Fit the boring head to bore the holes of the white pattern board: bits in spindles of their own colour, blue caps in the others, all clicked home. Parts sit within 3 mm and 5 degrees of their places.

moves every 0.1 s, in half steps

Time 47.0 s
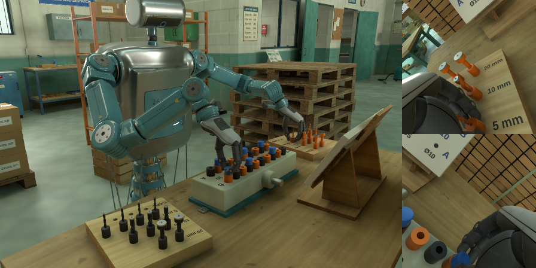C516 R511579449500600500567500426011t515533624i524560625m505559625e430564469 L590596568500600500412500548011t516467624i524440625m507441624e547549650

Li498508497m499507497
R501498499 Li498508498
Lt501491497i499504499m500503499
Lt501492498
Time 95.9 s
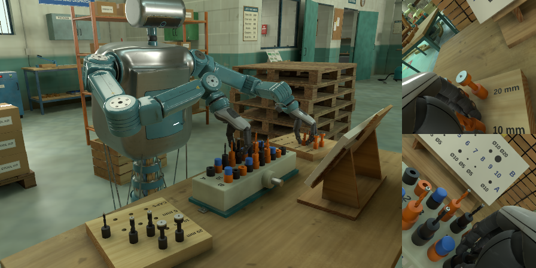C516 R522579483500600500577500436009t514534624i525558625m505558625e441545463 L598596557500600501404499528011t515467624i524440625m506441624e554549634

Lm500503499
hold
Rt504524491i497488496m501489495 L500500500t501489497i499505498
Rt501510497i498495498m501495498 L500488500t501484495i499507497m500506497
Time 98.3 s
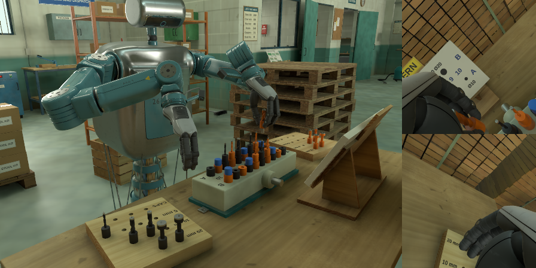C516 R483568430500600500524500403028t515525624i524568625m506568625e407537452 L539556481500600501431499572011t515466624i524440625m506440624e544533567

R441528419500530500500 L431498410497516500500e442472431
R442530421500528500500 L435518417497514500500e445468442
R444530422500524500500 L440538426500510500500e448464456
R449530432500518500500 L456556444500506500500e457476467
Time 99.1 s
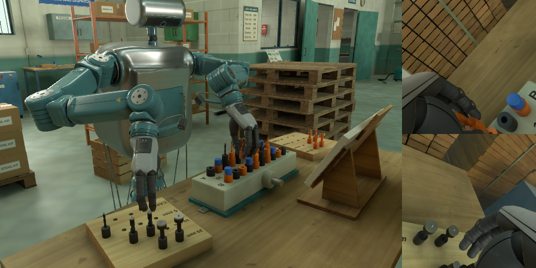C516 R465580406500600500499500400028t515525624i524568625m506568625e396538453 L523573461500600500438500579011t515466624i524440625m506440624e528525551

R496504496 Lt501487496
Lt501491497i499506498m500505498
L501500501
R501502501 Lt501489497i499507498
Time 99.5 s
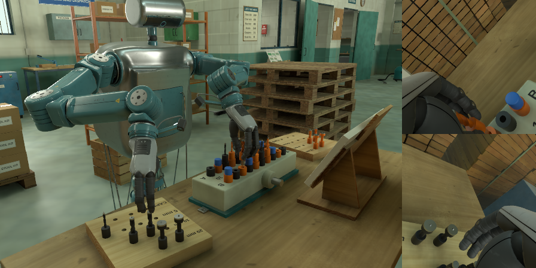C516 R465580405500600500498500400028t515525624i524568625m506568625e396538453 L523573461500600500438500579011t515467624i524440625m506440624e528525551

R501518501 L501502501t502483494i498510497m499508497
R501540499 L500506503t502482494
R501554499 L500510503t502482494
R500560500 L500512500m500508496
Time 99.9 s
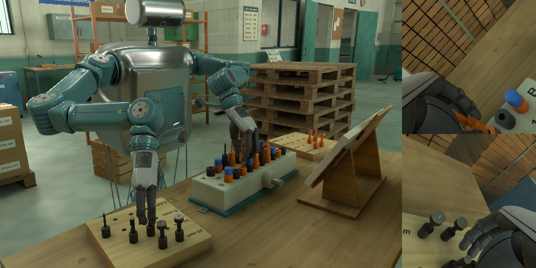C516 R465588405500600500498500400028t515525624i524568625m506568625e396540454 L523575461500600500438500579010t515466624i524440625m505441624e528526551

R500552500 L500514500i498510496
R500540500 L500514500
R500524500
L500506500t502479492i498511496m500509496
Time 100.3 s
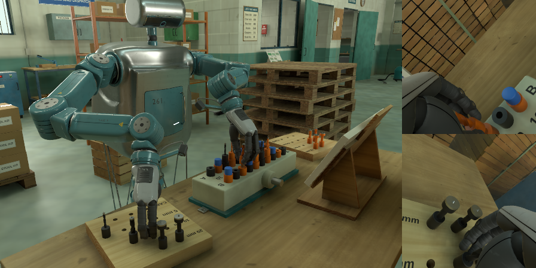C516 R465596405500600500498500400028t515525624i524568625m506568625e396544455 L523576461500600499438500579010t515466624i524440625m506441624e528527551

Lt502476491i498513495m500511495
Lt503474489i497514495m500512494
Rt500502500m500499500
Rt500505500i500496500m500495500 L500514500
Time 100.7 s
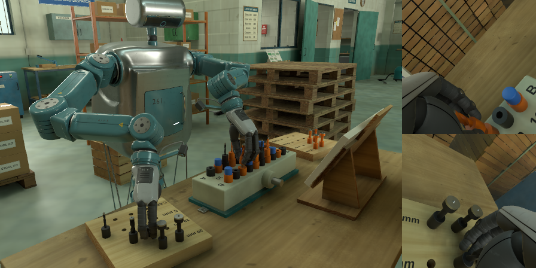C516 R465596405500600500498500400027t515526624i524568625m506568625e396544455 L523576461500600499438500579010t516465624i524440625m507441624e528527551

R499498499 L499524501
Rt500504500m500495500 L500528500
Rt500504500i500496500m500496500 L500528500
L500528500
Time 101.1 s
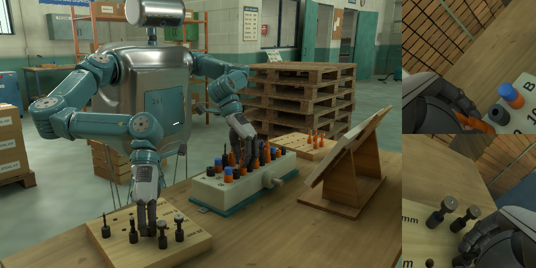C516 R465595405500600500498500400017t515531624i524564625m506562625e396543455 L523579461500600499438501579010t515466624i523440625m507441624e528529552

Rt501500500i500501500m500499500
Rt501509497i499497499m500495498 L501514501
Rt501514495i499495498m500493497 L501508501
Rt500510497i499496499m500495498 L500502500
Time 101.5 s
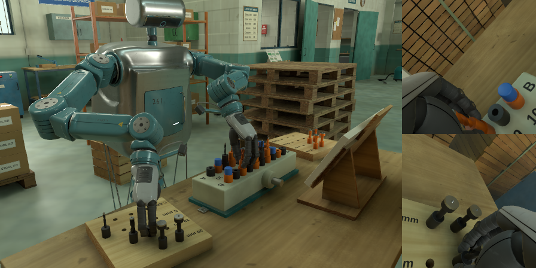C516 R465595405500600500498500400012t516534623i524562624m506560625e396544455 L523579461500600499438501579010t515466624i523441625m507441624e528529552

Rt500510497i499495499m500495498 L500498500
Rt501513496i499494498m500493497 L500496500
R501502499t501516495i499493498m500492497 Lt502478492i498511496m499510496
Rt501517494i499493498m499492496 Lt502480492i499510496m499509496
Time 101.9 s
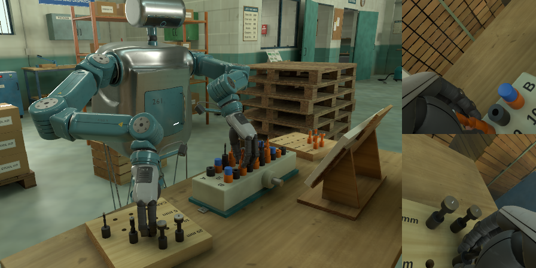C516 R465595405500600500498500400011t515534624i523561624m507559625e396544455 L523579461500600500438500579010t515466624i524440625m506441625e528529552

Rt502519493i499492498m499491496 Lt502477491i498512496m499511495
Rt502518494 Lt502479492i498511496m499510495
Rt502517494i499493498m500492497 Lt501491497i499504498m500504498
Lt500501500i500499500m501500500
Lt500501500m501498500
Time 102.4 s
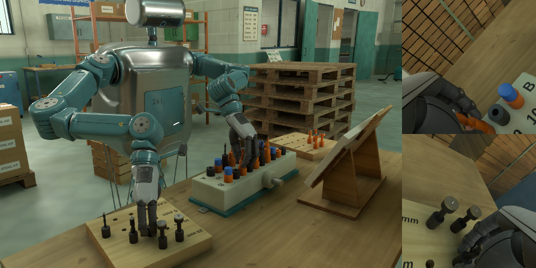C516 R465595405500600500498500400011t515534624i524561625m506559625e396544455 L523579461500600500438500579012t515467624i524439625m506440625e528529552

Rt501516495i499494498 Lt500502500i499498500m500498500
Rm500493497 Lt500502500i499498500m500498500
Lt500504500i500496500m500496500
Lt500506500i500494500m500494500
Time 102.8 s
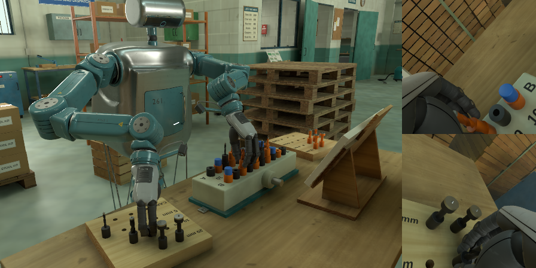C516 R465595405500600500498500400011t515534624i524561625m506559625e396544455 L523578461500600500438500579018t515470624i524436625m506437625e528528552

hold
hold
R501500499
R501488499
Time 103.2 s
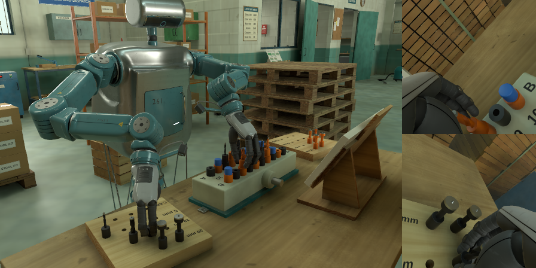C516 R465595405500600500498500400011t515534624i524561625m506559625e396544455 L523579461500600500438500579028t515474624i524431625m506432625e528529552

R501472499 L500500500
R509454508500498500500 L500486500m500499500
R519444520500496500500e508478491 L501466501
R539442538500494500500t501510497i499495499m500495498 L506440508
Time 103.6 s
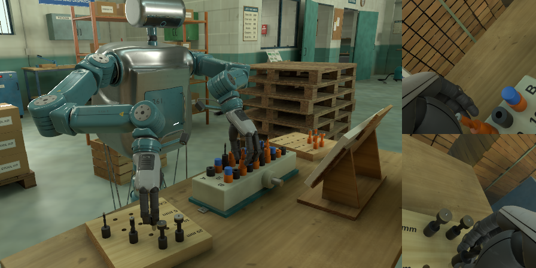C516 R467587407500600500500500400010t515535624i524562625m506559625e397541454 L523575461500600500438500579028t515475624i524431625m506432625e528527552

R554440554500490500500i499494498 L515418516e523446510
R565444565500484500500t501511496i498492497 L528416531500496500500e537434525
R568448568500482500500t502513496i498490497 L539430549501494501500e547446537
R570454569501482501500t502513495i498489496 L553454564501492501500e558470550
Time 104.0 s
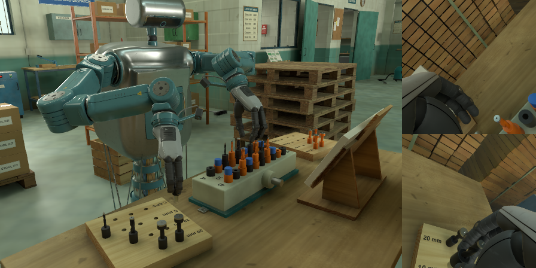C516 R480575419500600500510500400009t515536623i524563625m506556624e405538452 L528559467500600500436500577028t515475624i524431625m506431625e536516557

R571456570500480500500t503514495i498488496m500496499 L562474575500490500500e564486561
R571458570500478500500 L566492582500488500500
R570458572500476500500 L566502582501486501500
R571462573500474500500 L567510580501484501500
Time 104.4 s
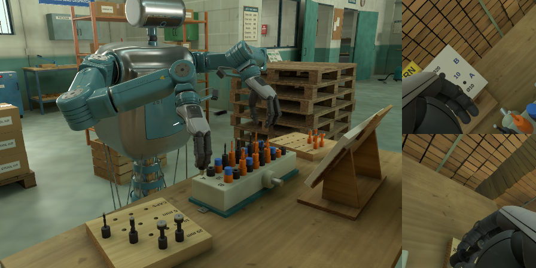C516 R495566435500600500525500403008t515536623i524563625m506556624e418537453 L542556484500600499430500571028t515475624i524431625m506431625e549515571

R573464572500474500500 L567514580503484500500
R574468573501472501500e566482514 L568516583501484499500
R574470573503472500500e564480515 L568518583500484500500
R574474573501472499500e565484521 L566520582501482501500
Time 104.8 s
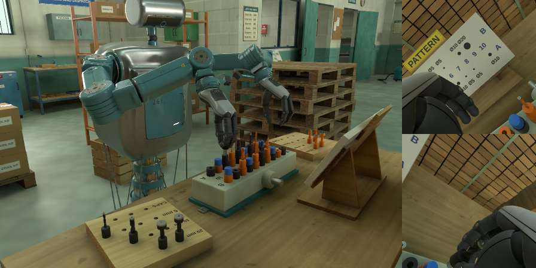C516 R511559450500600500544500410008t515536623i524563625m506556624e432534456 L556559501500600499422500563028t515475624i524431625m506431625e558518588

R574476573500472500500e566486525 L566520579501482501500
R576478574499472499500e565486530 L566520579501482499500
R576482577500472497500e564486534 L566522582501482499500
R576486577501472499500t503514495i497487496m499497499 L565522580500482500500
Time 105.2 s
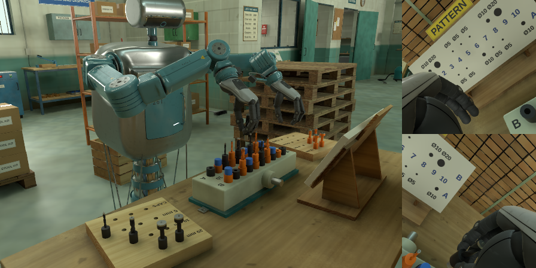C516 R527555466500600500562500421008t515536623i524563625m506556624e446531462 L570564519500600500414500552028t515475624i524431625m506431625e562520604

R574488576500472500500 L565522580500484500500
R576494574500474500500 L566524579501484501500
R577498576500476500500 L566524579501484501500
R577508576501478499500 L565524580500484500500
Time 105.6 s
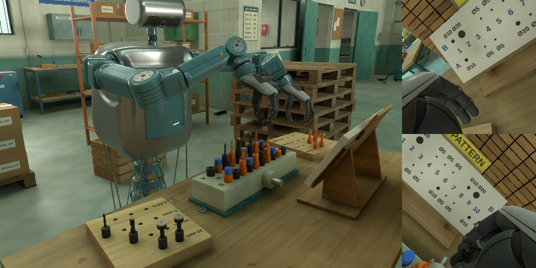C516 R543553482499600500576501435008t515536623i523563626m505555624e460528472 L584569536499600500409499541028t515475624i524431625m506431625e563523620

R574518576500480497500t504514495m501499499e554488557 L566524582501486499500
R568534570499482499500e544484553 L565526580500488500500
R561550561500486500500e536482549 L565528578500488500500
R546562545501492499500e526488537 L557530571500490500500
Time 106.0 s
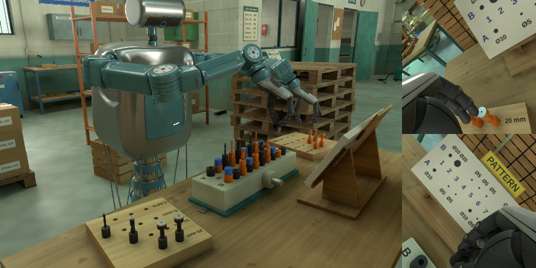C516 R558560497499600500584501445008t516536623i524563626m506556624e470525485 L598574553499600500405499532028t515475624i524431625m506431625e561524633

R530568527500496497500e515496522 L550528561501492499500
R513558512e503502508 L535524542
R506542503e500504503 L521520527500498500500
R500522500t502513496m500500501 L510512512
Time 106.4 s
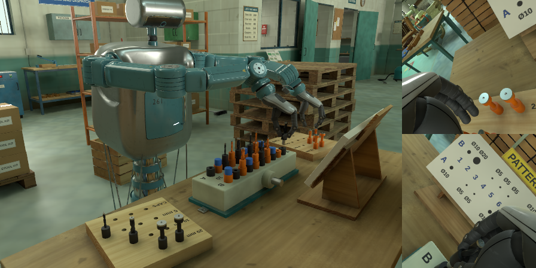C516 R562572501500600500585500447008t516536623i524563626m506555624e472525488 L606579562499600500404499529028t515475624i524431625m506431625e559525639

R500508500t501509497i499489496m500502501
hold
R500500500 L499500499
Rm500500501
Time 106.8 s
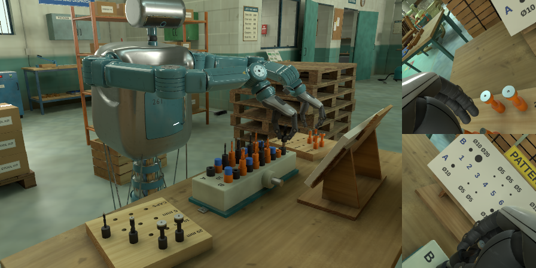C516 R562573501500600500585500447009t515536623i525563625m506557624e472525488 L606580563499600500404499528028t515475624i524431625m506431625e559525639

R494498497500500497500 L499518499
R490494496500500492500 L499540499
R490496496 L499554499
R496498499 L500558500
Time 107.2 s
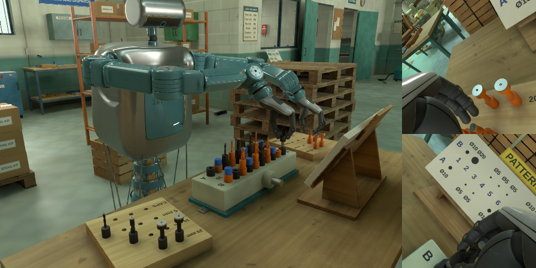C516 R561572500504600500585496447009t515536623i525563625m506556625e470526485 L606587563499600500404499528028t515475624i524431625m506431625e559528639

Rt503509498 L499552501
L499540501e501510493
L500522500e501500496
hold
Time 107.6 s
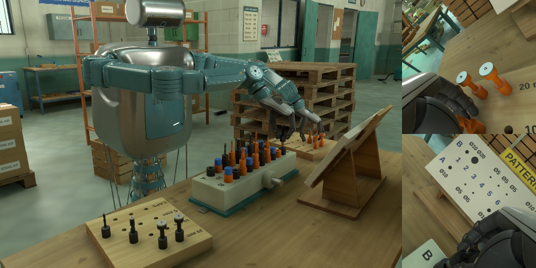C516 R560572500504600500585497447009t515535624i525562625m506556625e470526485 L606596563499600500404499528028t515475624i524431625m506431625e559530638

L500502500
Rt504510497
Rt504511496m500500499 Li500501500m500501500
R500502500t504517493i497487495m500497498 Lt500496500i500505500m500504500
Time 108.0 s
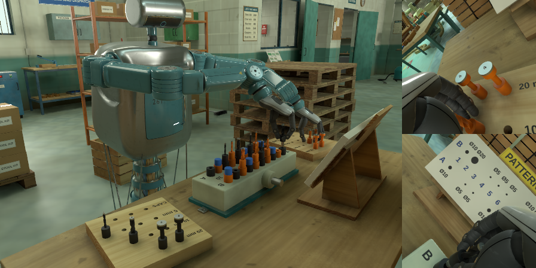C516 R560572500504600500585497447009t516535624i525562625m506556625e470526485 L606596563499600500404499528028t515475624i524431625m506432625e559530637

R499504499t504518493i497486495
R499508499i497485495m500497499 L501500501i500505500m500504500
R499512499i497484495 Lt500497500i500504500m500504500
R499514501 Lt500497500i500503500m500504500
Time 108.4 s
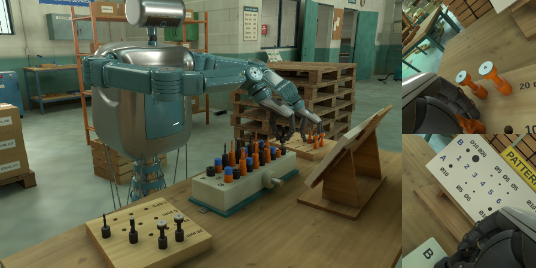C516 R560574500504600500585497447008t516536624i524563625m506555624e470527484 L606596563499600500404499528019t515471624i524438625m506437625e559530637

R500514500
R500510500t503520492i497482493m499496498 Lt500499500m500501500
Rt504523491i497481493m499495498 Lt501491497i499505498m500504498
Rt504525489i497480492m500494498 Lt502481493i498510496m499508496
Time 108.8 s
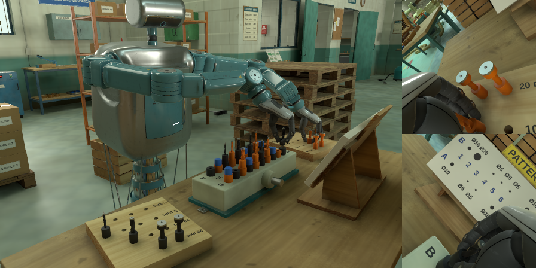C516 R560575500504600500585496447007t516537623i524563626m506554624e470527485 L606596563499600500404499528014t515468624i524439625m506439625e559530637

Rm500496498 Lt502477491i498512495m499510495
Ri496479491m500498499 Lt502477492i498512496m499510496
R500512500 Lt502477491i498513496m500510496
R500522500
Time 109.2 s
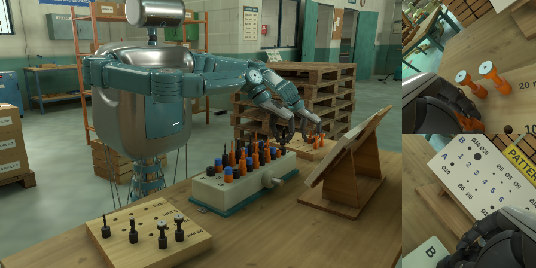C516 R560576500504600500585496447004t515538623i526563626m506552623e470528485 L606596563499600500404499528010t515466623i523440625m506441624e559530637

R500528500 Lt502481493i498512496m500509496
R497526500 Lt501485495i499509497m500506497
R499526499 Lt501489497i499507498m500505498
Rt508522491i494478491m500499500 Lt500492498i499506498m500503499
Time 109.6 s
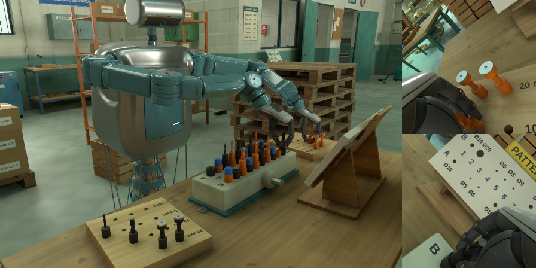C516 R560579501505600500585496447004t513539622i526563625m506552623e469530485 L606596563500600500404500528011t515466624i524440625m506441624e559530637

R500512500 Lt500494498i499505498m500502499
R499504499 Lt500495498i499504498
R499498499 Lt501495499i499503499m500502499
R500494497 Lt501492498i499503499
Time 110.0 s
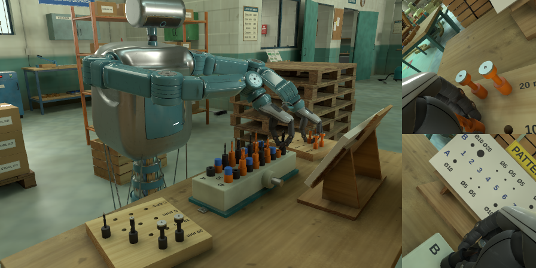C516 R560578501504600500585496447005t514538623i523564625m506552623e469529485 L606596563499600500404499528012t515468624i523441625m506441624e559530637

R501494499500500500500 Lt502487496i499506498m500504498
Lt502486496i499507498m500505498
Lm500506498
Rt508524489i497477490m500501500
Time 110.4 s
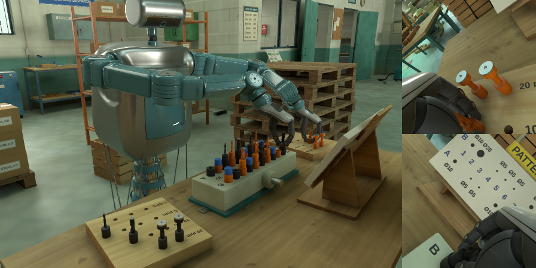C516 R560578501504600500585497447005t514538623i523564625m506552623e469529485 L606596563499600500404499528011t515467624i524441625m506441624e559530638

R500500500 Lt501488496m500505498
hold
hold
hold
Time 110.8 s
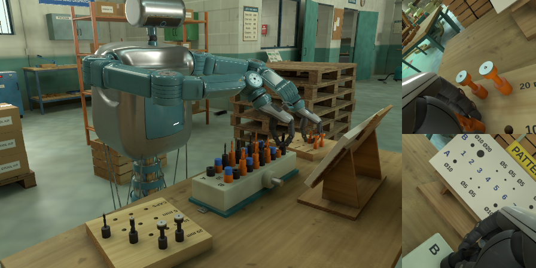C516 R560578501504600500585496447005t514538623i523564625m505552623e469529485 L606596563499600500404499528011t515467624i524441625m507441624e559530638

hold
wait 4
R500500500t505513495i499486495 L500490500t502486496i499508498m499506498
Rt500501500i500499500 L500478500t502485495i499508497m499507497
Rt500499500i500501500m500501500 L499468499t502484495i498509497
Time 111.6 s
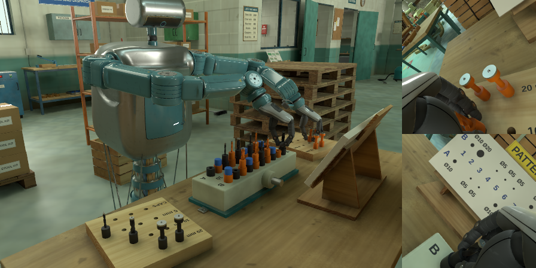C516 R560578501504600500585496447007t514537623i524565626m505552623e469529485 L606593563499600500404499528011t515467624i524441625m506441625e559529638

R500496500t500499500i499501500m500502500 L494464495t502484495i498510497m500508497
R500478500t500498499i499502499m500503500 L482464484500502500500
R499456499t500498500i499502500m500504501 L469464472500504500500
R491430492t501491500i500507500m500513501 L456466460500508500500
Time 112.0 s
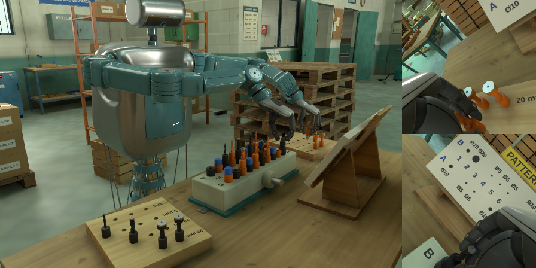C516 R560572500504600500585496447013t514534623i523568625m505556624e469527484 L601585559500600500405500530011t515467624i524442626m507441625e559527638

R484414482t501491501i501505500e489444476 L450470454500510500500
R469420469500502500500i501501500m501509501e478446464 L445474450500510500500
R454436455501504501500i501497500m501504501e464462454 L445476447500510500500
R439460439501506501500i500497500e448482442 L445480447500512500500
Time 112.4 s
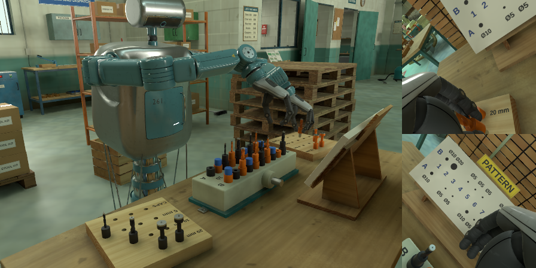C516 R552556493504600500584496445027t515526624i524569626m506568625e464518477 L590580548500600500407500538011t515467624i524442626m507441625e561527632

R429480430501508501500e439492436 L444482449500514500500
R424498426500508503500e430502437 L442484447500516500500
R424506426500510503500t500499500e428506443 L442484447500516500500t503483495
R423510424500510503500e425508448 L444484449500514500500
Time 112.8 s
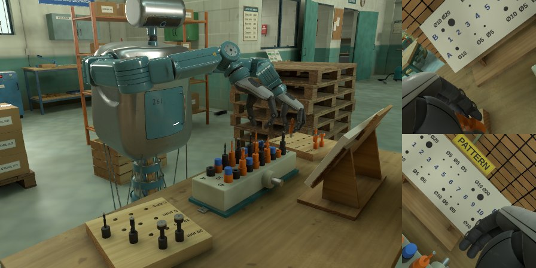C516 R536556477504600500580497440028t515526624i524569625m506568625e450517464 L578577537500600500412500548010t515467624i524442626m507441625e562526624

R423514424501510501500e421510453 L444484449500514503500
R424516426501512501500e420510460 L442484447499514501500
R424516426500512503500e422510467 L442486447500514500500
R424516426499512501500e421510471 L444488449500514500500
